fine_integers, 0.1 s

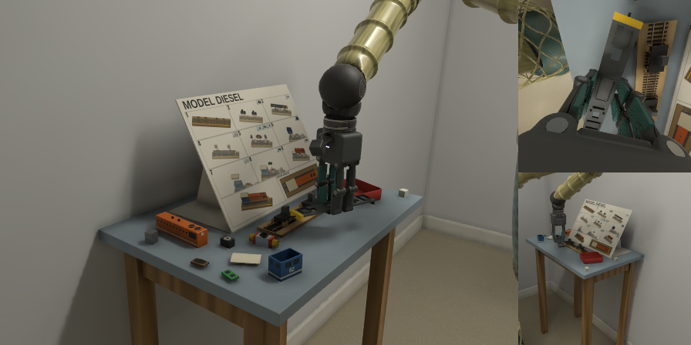R 483 -213 73, 0 0 -100, 82 -57 0, 34. Camera 268 616 395, 40 -86 -30, -90 -43 1
48279,-21336,7303,27813,14605,-67,3429

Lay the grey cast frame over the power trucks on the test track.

49020,-21630,8369,29493,10716,-183,2602
